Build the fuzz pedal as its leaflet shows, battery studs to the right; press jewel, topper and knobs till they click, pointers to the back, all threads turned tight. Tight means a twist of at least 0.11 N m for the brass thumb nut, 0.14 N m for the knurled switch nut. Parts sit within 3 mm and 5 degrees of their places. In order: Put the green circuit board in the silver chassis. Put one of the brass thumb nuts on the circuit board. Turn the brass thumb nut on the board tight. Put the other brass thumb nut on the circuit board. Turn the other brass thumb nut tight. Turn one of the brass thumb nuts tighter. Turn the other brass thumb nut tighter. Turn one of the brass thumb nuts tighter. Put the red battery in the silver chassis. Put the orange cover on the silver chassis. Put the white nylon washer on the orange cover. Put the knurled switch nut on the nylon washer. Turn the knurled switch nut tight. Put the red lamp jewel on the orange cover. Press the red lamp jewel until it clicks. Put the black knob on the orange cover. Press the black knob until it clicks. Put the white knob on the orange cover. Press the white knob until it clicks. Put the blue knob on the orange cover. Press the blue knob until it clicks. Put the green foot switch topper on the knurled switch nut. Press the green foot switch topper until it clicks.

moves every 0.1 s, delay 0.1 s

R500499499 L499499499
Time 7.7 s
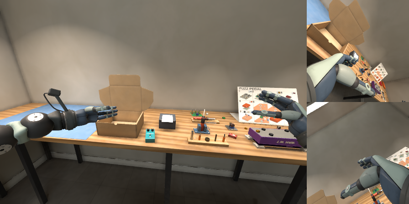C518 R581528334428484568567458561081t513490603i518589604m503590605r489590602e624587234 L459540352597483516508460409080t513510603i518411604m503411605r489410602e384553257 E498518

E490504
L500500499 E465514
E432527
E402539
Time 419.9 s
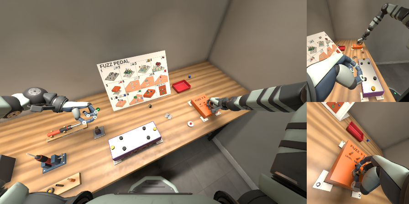C551 R587650354500600500492500600008t512525591i517554593m505538560r492535554e593545288 L438603307550567444425500434000t514466590i516458592m505463556r492465550e394528266 E500552

Rt503499499i498500499
Rt503498499i499503499
Rt502497500i499505500
Rt500497500i501504500
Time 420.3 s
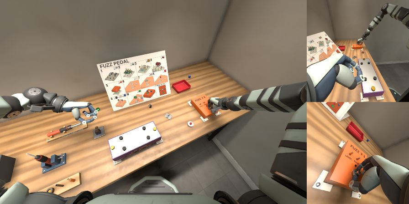C551 R586650354500600500492500600011t515523590i515556592m505538560r492535554e593545288 L438603307550567444425500434000t514466590i516458592m505463556r492465550e394528266 E500552

Rt494499500i505501500
Rt489501500i510498500
Rt488503500i511496500
Rt492504500i506495500
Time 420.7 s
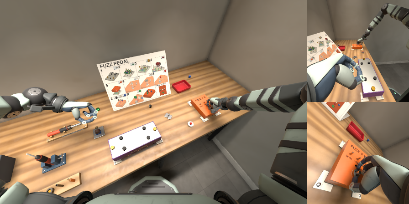C551 R586650354500600500492500600013t508522590i522557592m505538560r492535554e593545288 L438603307550567444425500434000t514466590i516458592m505463556r492465550e394528266 E500552

Rt498505500i501494499
Rt503507499i497493498
Rt505507499i496493498
Rt505504499
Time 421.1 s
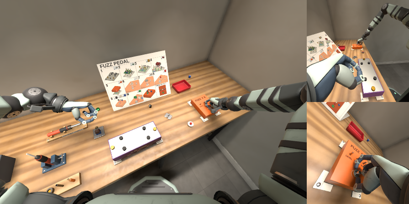C551 R587650354500600500492500600004t504528590i524550591m505538560r492535554e593545288 L438603307550567444425500434000t514466590i516458592m505463556r492465550e394528266 E500552

Rt505504499i496496499
Rt506503498i496497498
Rt507503498i496497498
Rt507503498i495497498
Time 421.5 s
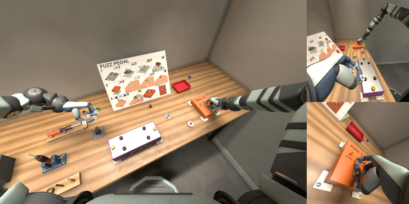C551 R586650354500600500492500600005t506526591i522551592m505538560r492535554e593545288 L438603307550567444425500434000t514466590i516458592m505463556r492465550e394528266 E500552

Rt508504498i495497498
Rt508504498i495496498
Rt507504498
Rt506505498
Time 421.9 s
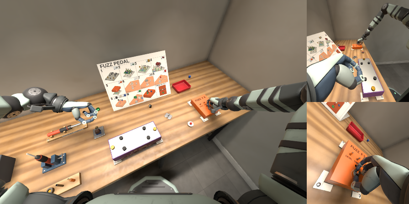C551 R586650354500600500492500600008t512525591i516554593m505538560r492535554e593545288 L438603307550567444425500434000t514466590i516458592m505463556r492465550e394529266 E500552

Rt504499499i499501499
Rt504497499i499504499
Rt502497500i499505500
Rt496498500i503503500
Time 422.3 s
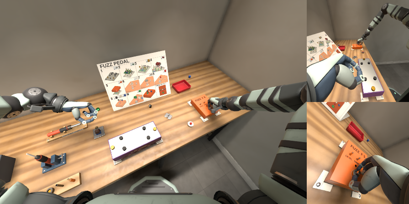C551 R586650354500600500492500600012t516522590i515557592m505538560r492535554e593545288 L438603307550567444425500434000t514466590i516458592m505463556r492465550e394528266 E500552

Rt491500500i508500500
Rt488502500i511497500
Rt490503500i508495500
Rt495504500i503494500
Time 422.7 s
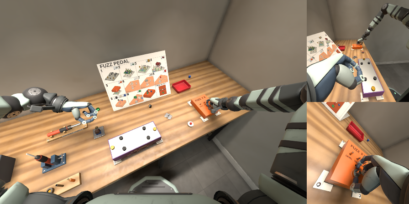C551 R586650354500600500492500600011t506523590i524556592m505538560r492535554e593545288 L438603307550567444425500434000t514466590i516458592m505463556r492465550e394528265 E500552

Rt501506500i498493499
Rt505508499i496493498
Rt506505499
R500499499
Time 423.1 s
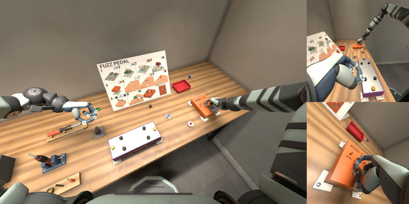C551 R586650354500600500492500600003t504528590i524550592m505538560r492535554e593545288 L438603307550567444425500434000t514466590i516458592m505463556r492465550e394528266 E500552

Rt506503498i497497498
Rt507503498i496497498
Rt508503498i495497498
Rt509503498i495497498
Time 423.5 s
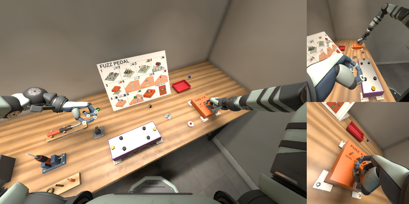C551 R586650354500600500492500600006t506526590i522552592m505538560r492535554e593545288 L438603307550567444425500434000t514466590i516458592m505463556r492465550e394528266 E500552

Rt509503498i494496498
Rt509504498
Rt508504498
Rt506499500i498500499
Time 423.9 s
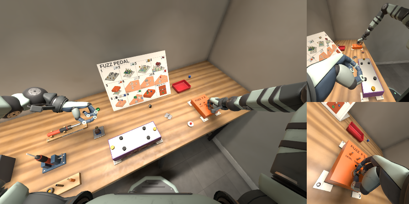C551 R586650354500600500491500600008t511525590i516554593m505538560r492535554e593545288 L438603307550567444425500434000t514466590i516458592m505463556r492465550e394528266 E500552

Rt505497500i499503499
Rt504497500i499504499
R501499499500500500500t499497500i502504500
Rt493499500i506501500
